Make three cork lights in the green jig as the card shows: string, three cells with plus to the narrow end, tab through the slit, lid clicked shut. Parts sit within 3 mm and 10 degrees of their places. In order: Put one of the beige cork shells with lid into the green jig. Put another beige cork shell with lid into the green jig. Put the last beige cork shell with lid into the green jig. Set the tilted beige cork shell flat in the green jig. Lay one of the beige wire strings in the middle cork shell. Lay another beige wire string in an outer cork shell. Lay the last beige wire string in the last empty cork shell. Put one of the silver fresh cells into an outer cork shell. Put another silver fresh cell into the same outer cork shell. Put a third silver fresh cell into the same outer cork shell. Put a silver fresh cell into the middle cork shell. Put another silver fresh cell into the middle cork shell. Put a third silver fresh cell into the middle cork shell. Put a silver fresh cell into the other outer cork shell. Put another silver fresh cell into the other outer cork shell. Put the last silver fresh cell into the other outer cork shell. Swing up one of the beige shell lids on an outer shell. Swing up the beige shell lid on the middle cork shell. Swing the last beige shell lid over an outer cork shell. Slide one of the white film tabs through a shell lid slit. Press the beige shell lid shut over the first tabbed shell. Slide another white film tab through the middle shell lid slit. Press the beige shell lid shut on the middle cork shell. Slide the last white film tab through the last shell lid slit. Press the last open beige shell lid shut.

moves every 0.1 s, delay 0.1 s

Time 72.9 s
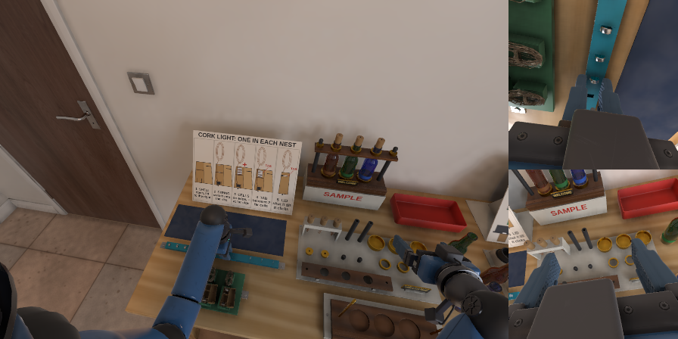C547 R600644323515557581598500482094e549657227 L476714348509600498518500598019e453656270

hold
hold
hold
hold
L500494500
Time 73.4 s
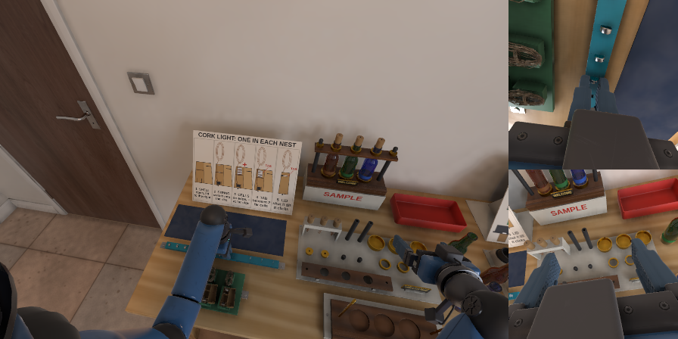C547 R600644323515557581598500482094e549657227 L476714348509600498518500598011e453656271

L500487498500502501500
L501482493501513501500
L502483486501526501500
L503488481501536502500
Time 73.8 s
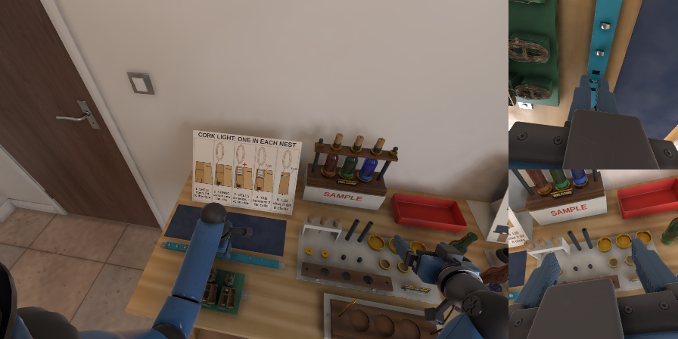C547 R600644323515557581598500482094e549657227 L476708345508600498531499595011e453656268

L503494478501542502500
L502498477501543502500
L502499478501544502500
L503498478502544501500
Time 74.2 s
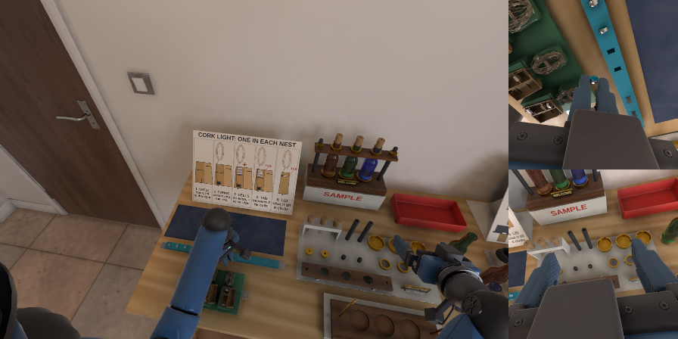C547 R600644323515557581598500482094e549657227 L478706336503600497581500559011e452657262

L504498478502544501500
L503499478502542501500
L502499478502538500500
L500500481501524500500
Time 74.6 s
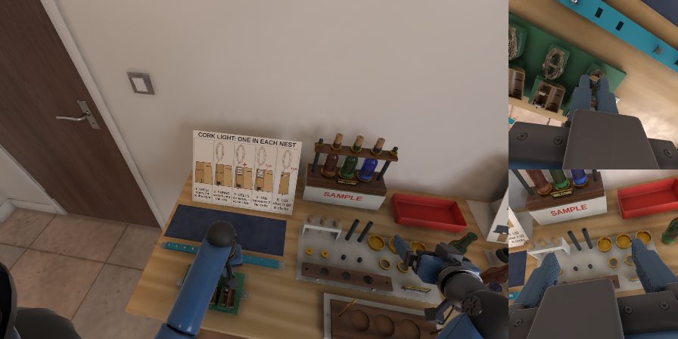C547 R600644323515557581598500482094e549657227 L479705326500600499600500498011e448658252

L499502485500510500500
L499502492
hold
L500500500500500500500
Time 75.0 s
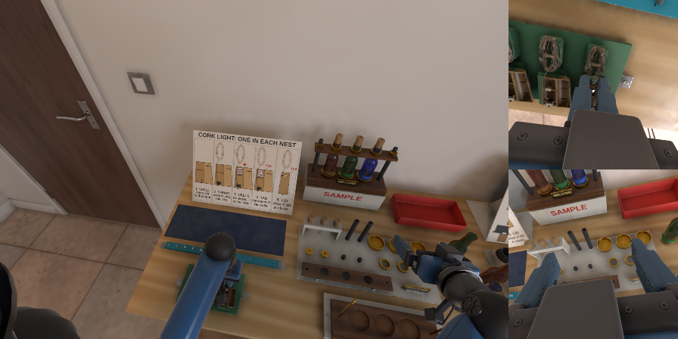C547 R600643323515557581598500482094e549657227 L479705321500600500598500482011e447658249

hold
hold
L499499495
L498499490
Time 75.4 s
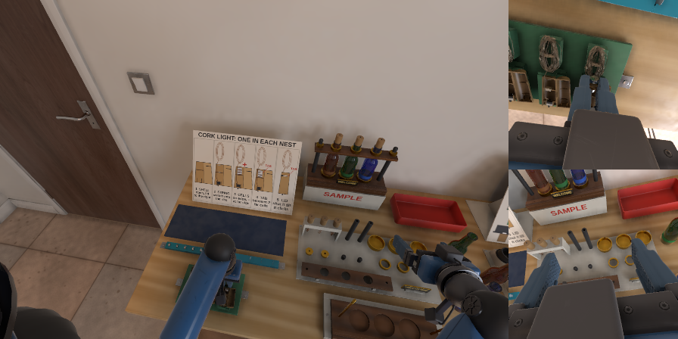C547 R600644323515557581598500482094e549657227 L479705321500600500598500482011e446658248

L497500484
L497501480
L498504485
L499507494
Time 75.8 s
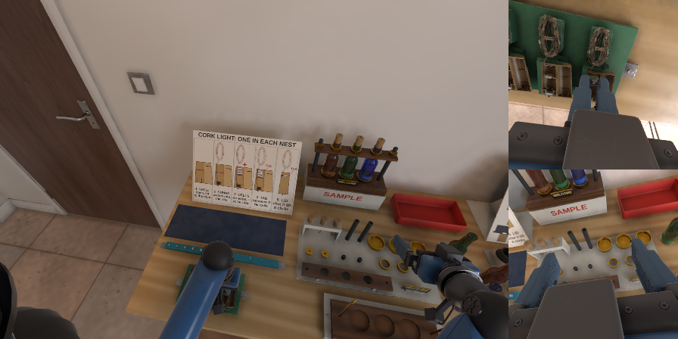C547 R600644323515557581598500482094e549657227 L478706314500600500598500482011e443657242

L499508499
L500507501
L500505502
L501502502
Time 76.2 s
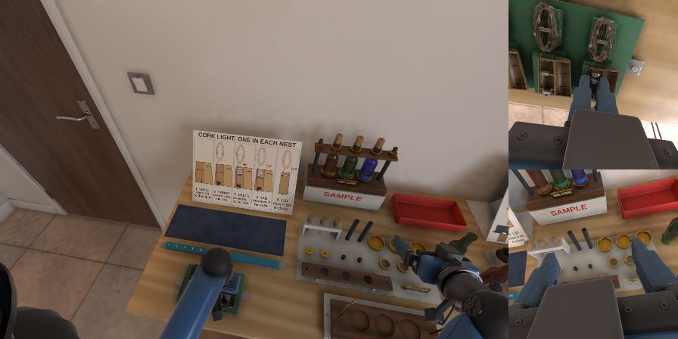C547 R600644323515557581598500482094e549657227 L477709313500600500598500482011e443657241

hold
L500500500
hold
hold
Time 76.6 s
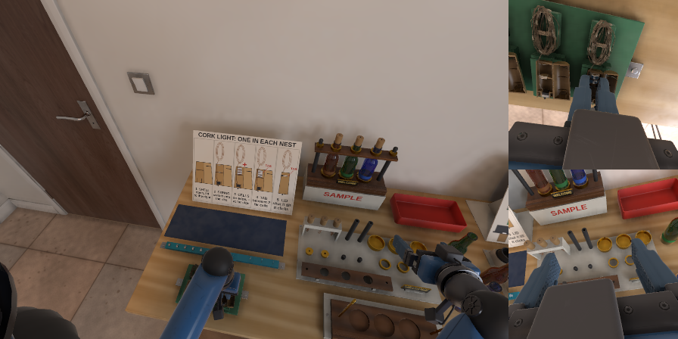C547 R600644323515557581598500482094e549657227 L478709314500600500598500482011e443657242

L500500500500500500504
hold
hold
L500496501500499500500
